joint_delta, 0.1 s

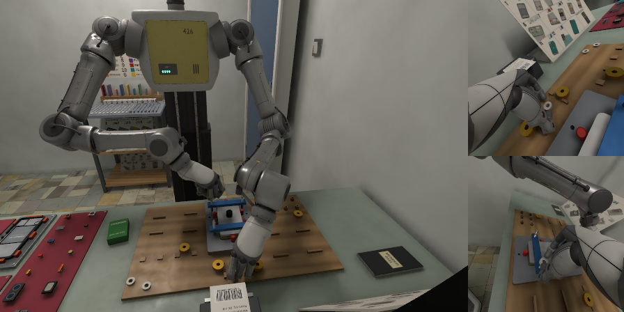R joints 37 27 -71 110 36 -52 28, 467 82 86, -15 14 -98, 50 87 5, 3, tips 17 37 122, 19 66 124, 7 48 71, -11 46 63. L joints 28 21 -31 77 42 -50 1, 691 133 15, -4 -20 -98, -87 49 -6, 15, tips 16 -29 122, 18 -73 123, 6 -47 80, -11 -44 71. Torso joints 841. Base. Camera 1088 63 544, -88 14 -45, 15 99 1

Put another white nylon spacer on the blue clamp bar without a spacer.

R500500500500500500500497t499505499i501495498m500500500r500500500 L500500500501499500501498t500497501i500502501m500500500r500500500 B500500500
